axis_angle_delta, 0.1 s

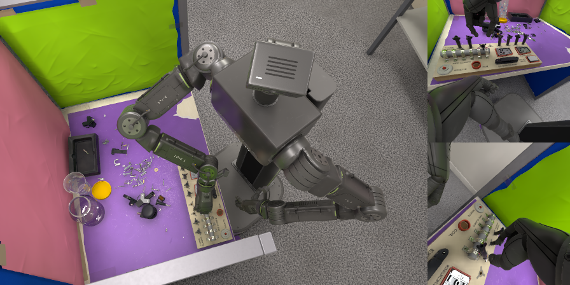R 301 62 89, 21 -12 -97, 51 86 0, 12, tips 12 23 104, 13 57 106, 6 37 63, -8 34 55, -18 33 50. L 121 127 41, -48 -49 -73, -88 30 38, 81, tips 13 10 103, 18 -89 104, 3 -90 105, -11 -90 102, -24 -88 86. Base. Camera 457 249 1385, -25 -26 -93, -79 61 4

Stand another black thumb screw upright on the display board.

right position: 0.3 -0.2 -0.8; gripper: 1.2; thumb: 0.0 0.0 0.0; index: 0.0 0.0 0.0; middle: 0.0 0.0 0.0; ring: 0.0 0.0 -0.1; little: 0.0 0.0 0.0
left position: 0.0 0.0 0.0; rotation: 0.58 -0.81 -0.04 0.1
base: 0.0 0.0 0.0
